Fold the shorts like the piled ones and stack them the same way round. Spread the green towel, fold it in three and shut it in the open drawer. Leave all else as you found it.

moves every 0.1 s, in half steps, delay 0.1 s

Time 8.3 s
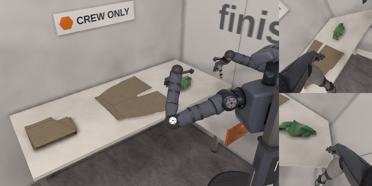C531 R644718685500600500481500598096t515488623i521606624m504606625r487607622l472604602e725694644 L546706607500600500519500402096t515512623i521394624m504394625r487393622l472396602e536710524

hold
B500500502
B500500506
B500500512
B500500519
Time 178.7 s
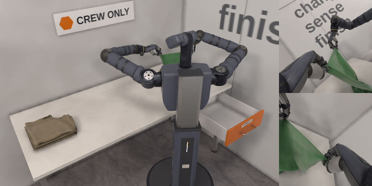C531 R591684711498600508479492597000t516548621i520560626m503558625r488552622l472554609e670663659 L530685711563575520429566477000t517451621i520442625m503446625r487450622l472447609e437651635

hold
hold
hold
hold
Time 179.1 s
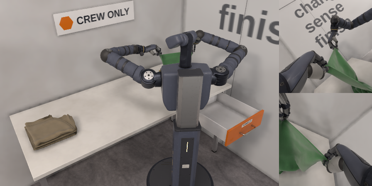C531 R591684711498600508479492597000t516548621i520560626m503558625r488552622l472554609e670663659 L530685711563575520429566477000t517451621i520442625m503446625r487450622l472447609e437651635

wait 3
R502500500
R502496500 L500494500
R502486500e502484498 L500484500e498490498
R502476500e502472498 L498474500e498478498
R502466500e502466500 L498468498e498468498
R502460500e500462500 L500460498e500460498
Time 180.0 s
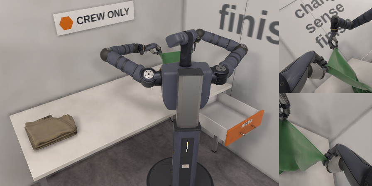C531 R591681711498600508479492597000t516548621i520560626m503558625r488552622l472554609e670660659 L530681711563575520429566477000t517451621i520442625m503446625r487450622l472447609e437649635

R502452500e498458500 L500450500e500456498
R502452500e498456500 L500450500e500454498
R502454502e500456500 L498452500e500454498
R502454502e500456500 L498454500e500456498
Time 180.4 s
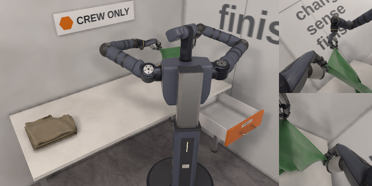C531 R591671711498600508479492597000t516548621i520560626m503558625r488552622l472554609e670651659 L530671711563575520429566477000t517451621i520442625m503446625r487450622l472447609e437639635

R500460500e500460500 L500460500e500458500
R500460500e502460500 L500460500e500458500
R502460500e502458500 L500458500e500458498
R502456500e502458500 L498456500e500458498
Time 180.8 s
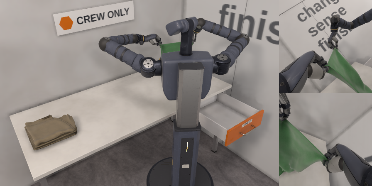C531 R591661711498600508479492597000t516548621i520560626m503558625r488552622l472554609e670641659 L530662711563575520429566477000t517451621i520442625m503446625r487450622l472447609e437630635

R502456500e500458500 L498456500e500458498
R502460502e500460500 L500458500e500458498
R502464502e502462500 L500462500e500460500
R502462502e502460500 L500460500e498460498
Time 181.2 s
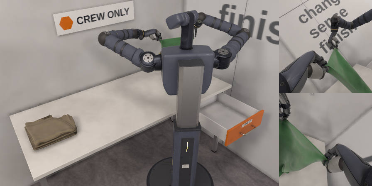C531 R591652711498600508479492597000t516548621i520560626m503558625r488552622l472554609e670632659 L530652711563575520429566477000t517451621i520442625m503446625r487450622l472447609e437621635

R502456500e500456500 L498454500e500456498
R502458500e500458500 L498458498e500458498
R502458500e500460500 L500458498e500458498
R502458500e500460500 L500458500e500458500
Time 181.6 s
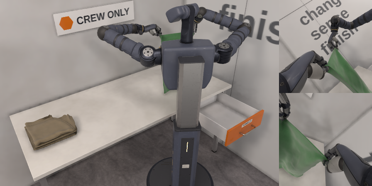C531 R591643711498600508479492597000t516548621i520560626m503558625r488552622l472554609e670623659 L530643711563575520429566477000t517451621i520442625m503446625r487450622l472447609e437611635

R502458500e500458500 L500458500e500458500
R502458502e500458500 L500458500e500458498
R502462502e500460500 L498460500e500460498
R500462500e500462500 L498462500e500460500
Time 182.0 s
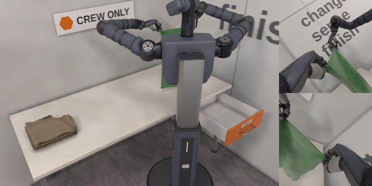C531 R591634711498600508479492597000t516548621i520560626m503558625r488552622l472554609e670614659 L530634711563575520429566477000t517451621i520442625m503446625r487450622l472447609e437602635

R500462500e502462500 L498462500e500462500
R502468500e502464500 L500468500e498464500
R502478500e504472498 L500476500e498470500
R502488500e502484500 L500486500e500482500
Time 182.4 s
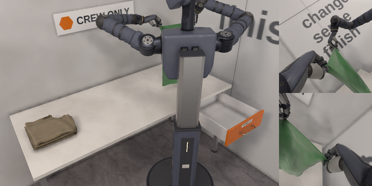C531 R591626711498600508479492597000t516548621i520560626m503558625r488552622l472554609e670605659 L530626711563575520429566477000t517451621i520442625m503446625r487450622l472447609e437594635

Le498498498
hold
hold
hold
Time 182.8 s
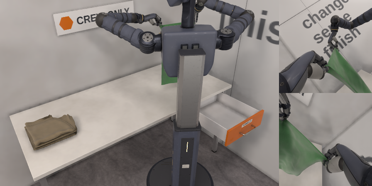C531 R591624711498600508479492597000t516548621i520560626m503558625r488552622l472554609e670603659 L530625711563575520429566477000t517451621i520442625m503446625r487450622l472447609e437592635

hold
hold
hold
hold
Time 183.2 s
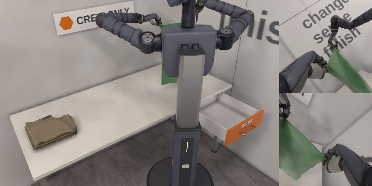C531 R591624711498600508479492597000t516548621i520560626m503558625r488552622l472554609e670603659 L530625711563575520429566477000t517451621i520442625m503446625r487450622l472447609e437592635

hold
hold
hold
hold
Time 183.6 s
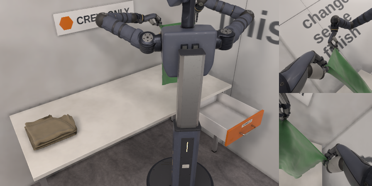C531 R591624711498600508479492597000t516548621i520560626m503558625r488552622l472554609e670603659 L530625711563575520429566477000t517451621i520442625m503446625r487450622l472447609e437592635

hold
hold
hold
hold
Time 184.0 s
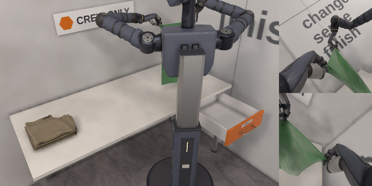C531 R591624711498600508479492597000t516548621i520560626m503558625r488552622l472554609e670603659 L530625711563575520429566477000t517451621i520442625m503446625r487450622l472447609e437592635

hold
hold
hold
hold
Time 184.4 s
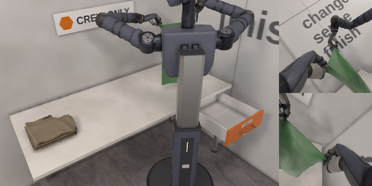C531 R591624711498600508479492597000t516548621i520560626m503558625r488552622l472554609e670603659 L530625711563575520429566477000t517451621i520442625m503446625r487450622l472447609e437592635

hold
hold
hold
hold
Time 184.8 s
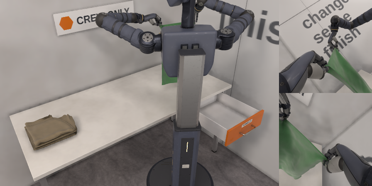C531 R591624711498600508479492597000t516548621i520560626m503558625r488552622l472554609e670603659 L530625711563575520429566477000t517451621i520442625m503446625r487450622l472447609e437592635

hold
hold
hold
hold
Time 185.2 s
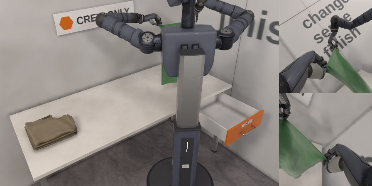C531 R591624711498600508479492597000t516548621i520560626m503558625r488552622l472554609e670603659 L530625711563575520429566477000t517451621i520442625m503446625r487450622l472447609e437592635

hold
hold
hold
hold
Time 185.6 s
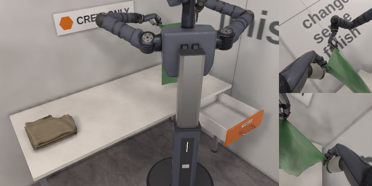C531 R591624711498600508479492597000t516548621i520560626m503558625r488552622l472554609e670603659 L530625711563575520429566477000t517451621i520442625m503446625r487450622l472447609e437592635

hold
hold
hold
hold
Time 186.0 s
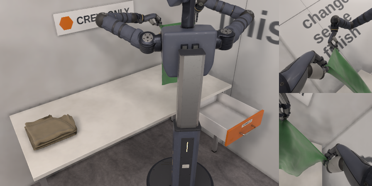C531 R591624711498600508479492597000t516548621i520560626m503558625r488552622l472554609e670603659 L530625711563575520429566477000t517451621i520442625m503446625r487450622l472447609e437592635

hold
hold
hold
hold
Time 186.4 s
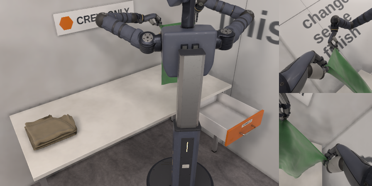C531 R591624711498600508479492597000t516548621i520560626m503558625r488552622l472554609e670603659 L530625711563575520429566477000t517451621i520442625m503446625r487450622l472447609e437592635

hold
hold
hold
hold
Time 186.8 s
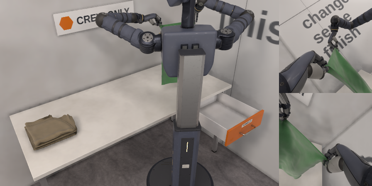C531 R591624711498600508479492597000t516548621i520560626m503558625r488552622l472554609e670603659 L530625711563575520429566477000t517451621i520442625m503446625r487450622l472447609e437592635

hold
B500500504
B500500514
B500500528
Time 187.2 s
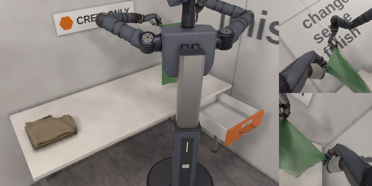C531 R590624711498600508478492597000t516548621i520560626m503558625r488552622l472554609e670603659 L530624711563575521429566476000t517451621i520442625m503446625r487450622l472447609e437592635

R496500500 L494500499 B500500541
B500500552
B500500561
B500500568
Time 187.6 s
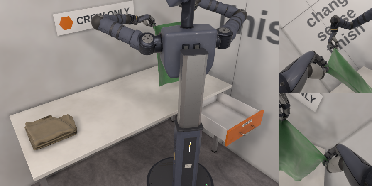C531 R575624714497600508467492594000t516548621i520560626m503558625r488552622l472554609e660603671 L515625707560575528432566468000t517451621i520442625m503446625r487450622l472447609e431592620

R500500500 L498498498 B500500573
L498498496502498500500 B500500574
B500500573
L500500498 B500500569
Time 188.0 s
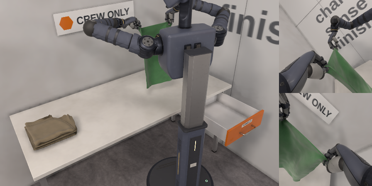C531 R545624714495600507448492585000t516548621i520560626m503558625r488552622l472554609e638603690 L488624693553574541441567455000t517451621i520442625m503446625r487450622l472447609e425592591

B500500563
B500500554
B500500544
R506498501 L504498502 B500500532
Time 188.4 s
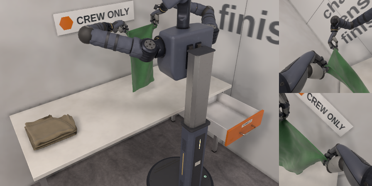C531 R519624708494600506433492573000t516548621i520560626m503558625r488552622l472554609e615603703 L467625677544574550451567444000t517451621i520442625m503446625r487450622l472447609e425593564

B500500518
R504500503 L504500503 B499500506
B494500500
R506500503 B485500499
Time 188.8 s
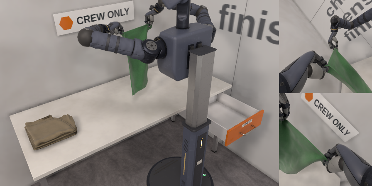C531 R511624704494600506428492569000t516548621i520560626m503558625r488552622l472554609e607603706 L461625670541574553455567441000t517451621i520442625m503446625r487450622l472447609e427592555

L503496496500500500500 B475500499
B466500499
R506494487 B458500499
B451500499
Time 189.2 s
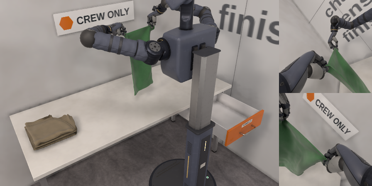C531 R516625700494600505428492569000t516548621i520560626m503558625r488552622l472554609e613603698 L466625666541574553455567441000t517451621i520442625m503446625r487450622l472447609e432592547

B445500499
B440500499
B436500500
B433500500
